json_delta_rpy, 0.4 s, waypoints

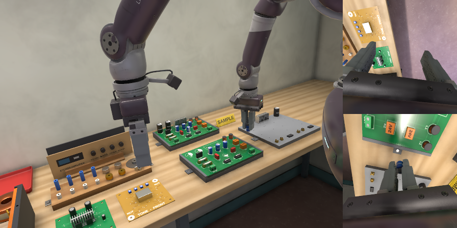R 368 -325 74, 0 -2 -100, 99 -17 0, 14. L 494 178 235, 0 0 -100, -59 81 0, 94. Base. Camera 205 538 482, 47 -81 -36, -88 -46 -11

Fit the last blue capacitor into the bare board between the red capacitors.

{"right": {"position": {"x": 39.8, "y": 97.6, "z": -1.5}, "rotation": {"roll": 0.8, "pitch": 0.1, "yaw": -21.7}, "grip": 0.00}, "left": {"position": {"x": 0.0, "y": 0.1, "z": 0.0}}, "base": {"forward": 0.1, "left": 0.0, "turn_left": 0.0}}
